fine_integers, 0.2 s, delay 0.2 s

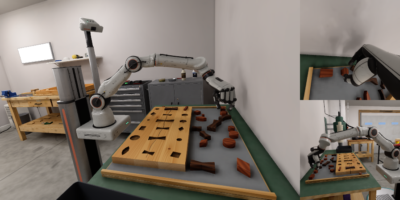R 867 62 65, 4 -3 -100, 82 -57 5, 26, tips 21 34 177, 22 99 178, 9 62 105, -14 57 94, -30 55 85. Base. Camera 727 -876 369, -31 92 -25, 95 29 -10
86744,6193,6513,27504,14301,304,2555,2144,3371,17671,2176,9944,17825,920,6169,10495,-1434,5697,9354,-3023,5518,8454,0,0,0

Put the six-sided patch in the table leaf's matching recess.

86743,6198,5310,27450,14264,423,2455,2151,3519,17669,2176,9744,17825,913,6165,10501,-1443,5706,9329,-2960,5529,8418,1,-2,1
